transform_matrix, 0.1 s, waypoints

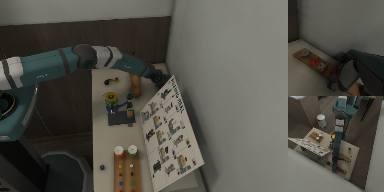R 736 352 12, -4 27 -96, 100 8 -2, 17, tips 17 24 106, 17 69 107, 7 44 74. Base. Camera 529 -512 973, 7 63 -77, 100 -7 4
matrix: -0.075 0.996 -0.039 0.736 0.958 0.083 0.274 0.352 0.277 -0.017 -0.961 0.012; gripper: 0.017; thumb: 0.017 0.024 0.106; index: 0.017 0.069 0.107; middle: 0.007 0.044 0.074
base: 0.000 0.000 0.000

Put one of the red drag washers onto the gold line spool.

matrix: -0.074 0.996 -0.039 0.737 0.958 0.082 0.274 0.353 0.276 -0.017 -0.961 0.009; gripper: 0.018; thumb: 0.017 0.023 0.107; index: 0.017 0.070 0.107; middle: 0.007 0.044 0.073
base: 0.001 0.000 -0.001
